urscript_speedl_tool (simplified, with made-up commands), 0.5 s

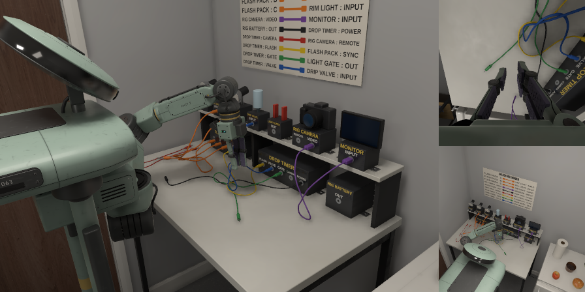R 32 485 1050, 10 99 -7, 63 -1 78, 22. Base. Camera 630, -2 37 93, 100 6 0

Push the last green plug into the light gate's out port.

speedl(in_tool([-0.077, -0.130, 0.165, 0.14, 0.08, 1.38]), a=5)
rq_move(209)
set_base([0.000, 0.000, 0.000])
